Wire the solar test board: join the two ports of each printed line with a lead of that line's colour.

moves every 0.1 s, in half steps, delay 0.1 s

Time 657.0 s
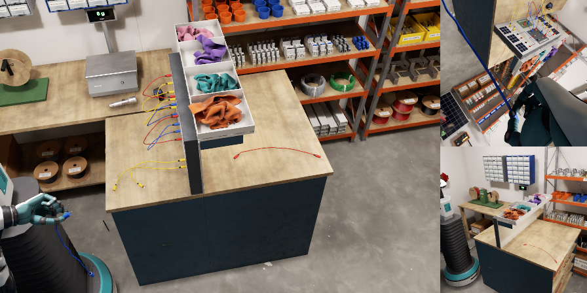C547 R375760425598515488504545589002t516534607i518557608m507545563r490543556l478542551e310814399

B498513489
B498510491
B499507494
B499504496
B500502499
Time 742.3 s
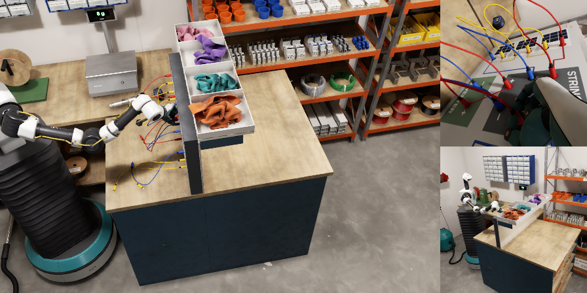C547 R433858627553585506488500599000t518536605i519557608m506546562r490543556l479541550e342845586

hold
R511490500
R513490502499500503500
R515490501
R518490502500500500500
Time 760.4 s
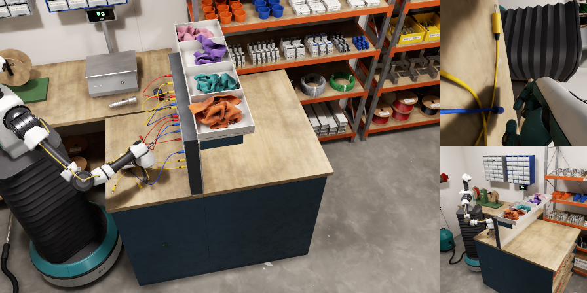C547 R363914609477568569404493475008t518530606i518563608m507543574r490540566l479539560e332866544

R498496501e505504496
Re508508493
Re510510488
Re512508485
R498494501e513508483
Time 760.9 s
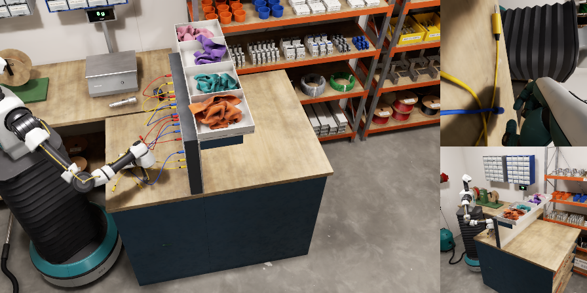C547 R363914609477569569404493475008t518530606i518563608m507543574r490540566l479539560e333867542

Re515508482
R498494501e517508481
Re517506481
Re517504481
Re517502483
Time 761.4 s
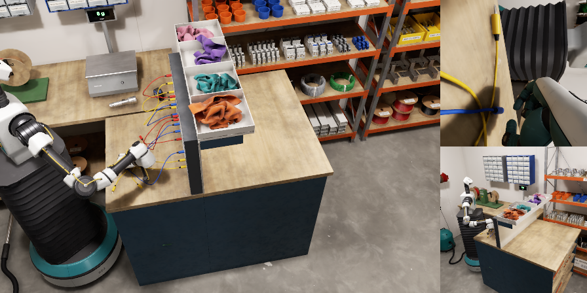C547 R363914609477569569403493475008t518530606i518563608m507543574r490540566l479539560e337869537

Re517500483
Re517498483
Re518496485
Re516494486
Re515492488
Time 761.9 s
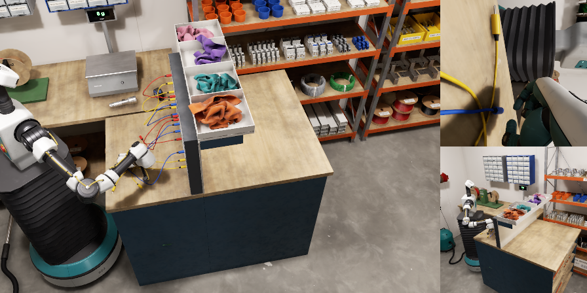C547 R363914609477569569403493475008t518530606i518563608m507543574r490540566l479539560e341869532

Re515488488
R498498501e516486490
Re516482492
Re517476494
Re512478498
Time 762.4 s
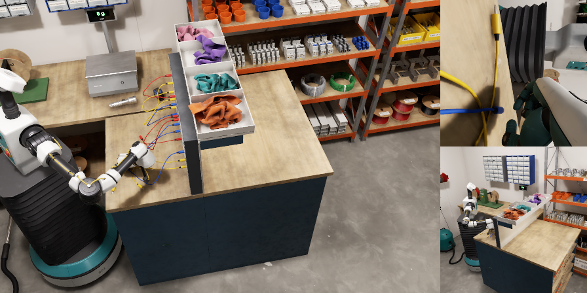C547 R363914609477569569403493475008t518530606i518563608m507543574r490540566l479539560e345865529

R498498501e508484499
Re504492501
hold
hold
hold
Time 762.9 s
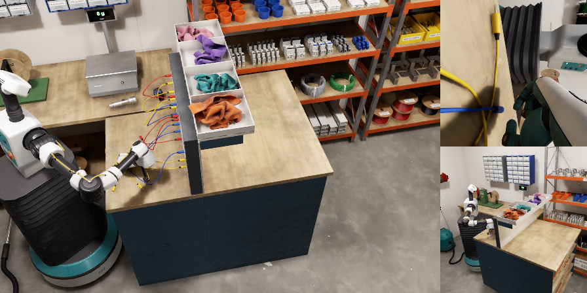C547 R364914609477569569403493475008t518530606i518563608m507543574r490540566l479539560e347861529

hold
R497504499500486500500
R498508501500470500500
R499512504500466500500
R498508505499472498500
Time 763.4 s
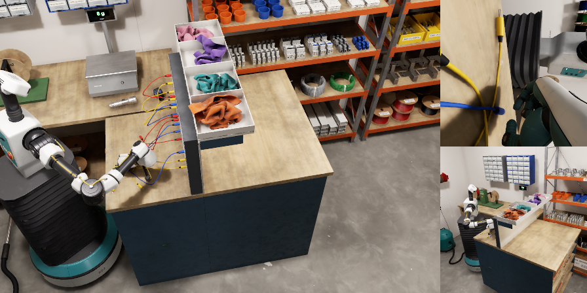C547 R363915609470568567406493465008t518530606i518563608m507543574r490540566l479539560e346873532

R496504501499484498500
hold
hold
hold
hold
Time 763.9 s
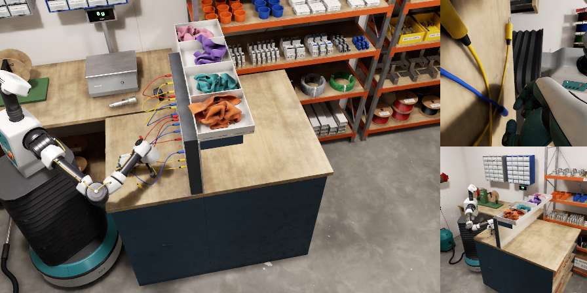C547 R363916609462569562412494453008t518530606i518563608m507543574r490540566l479539560e346883538

hold
R496496501
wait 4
R497504497
R494508496500502500500
R494512496500508500500
R495514498498512501500
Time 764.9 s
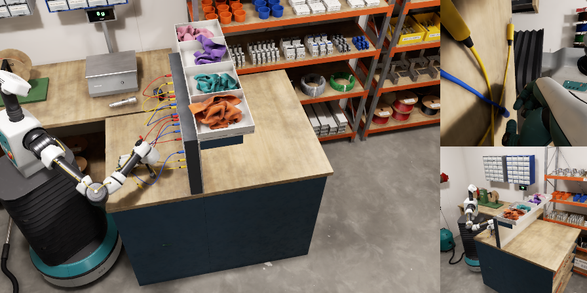C547 R363917609462569562412494454008t518530606i518563608m507543574r490540566l479539560e346883538

R497516497498510501500
R497516499500506500500
R497512499
R496508501
hold
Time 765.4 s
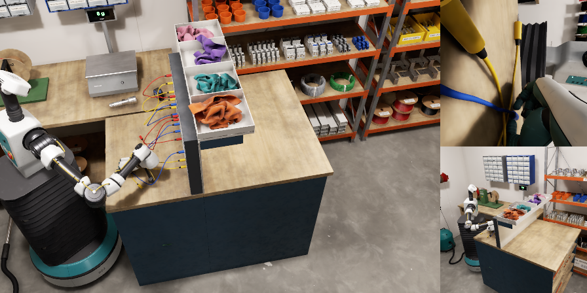C547 R362922608466569564409493460008t517530606i518563608m507543574r490540566l479539560e345881535

Rt502500501
hold
Rt502500502i500501500
Rt503500502
Ri500499500
